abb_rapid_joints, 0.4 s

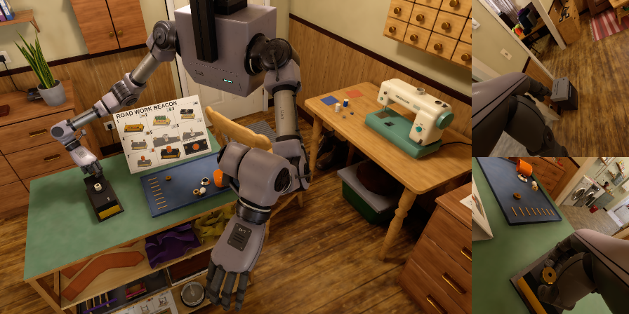R joints 17 40 54 72 -93 -117, 370 -523 98, 2 -1 -100, -2 100 -1, 29, tips 15 26 124, 23 70 125, 5 70 125, -11 40 66, -27 38 59. L joints 41 28 99 29 -102 4, 592 424 470, 0 0 -100, -100 0 0, 96, tips 15 12 123, 26 -105 124, 5 -106 125, -16 -106 122, -40 -102 103. Torso joints 735. Base. Camera 840 642 1050, -61 -46 -65, -57 82 -5
T_ROB_R: MoveAbsJ [16.6,40.2,53.5,72.5,-93.3,-117.0], vmax, fine, tool0;
T_ROB_R: g_MoveTo 28.9;
T_ROB_R: Set_thumb [15.4,25.9,123.5];
T_ROB_R: Set_index [22.5,69.8,124.8];
T_ROB_R: Set_middle [5.0,69.6,124.6];
T_ROB_R: Set_ring [-11.3,40.3,65.8];
T_ROB_R: Set_little [-27.1,37.9,59.2];
T_ROB_L: MoveAbsJ [40.6,28.3,99.3,28.8,-101.8,4.4], vmax, fine, tool0;
T_ROB_L: g_MoveTo 96.0;
T_ROB_L: Set_thumb [15.0,12.0,123.1];
T_ROB_L: Set_index [25.9,-105.4,124.4];
T_ROB_L: Set_middle [5.0,-106.2,125.3];
T_ROB_L: Set_ring [-16.1,-106.3,121.7];
T_ROB_L: Set_little [-39.7,-102.0,103.2];
Set_torso [734.7];
Set_base [0.0,0.0,0.0];

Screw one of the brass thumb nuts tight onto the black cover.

T_ROB_R: MoveAbsJ [27.0,35.1,41.7,57.2,-103.4,-136.4], vmax, fine, tool0;
T_ROB_R: g_MoveTo 20.7;
T_ROB_R: Set_thumb [15.2,28.9,124.4];
T_ROB_R: Set_index [21.5,63.3,125.8];
T_ROB_R: Set_middle [5.0,63.5,125.6];
T_ROB_R: Set_ring [-11.3,39.8,66.4];
T_ROB_R: Set_little [-27.0,37.5,59.8];
T_ROB_L: MoveAbsJ [40.7,28.4,99.2,29.0,-101.8,4.5], vmax, fine, tool0;
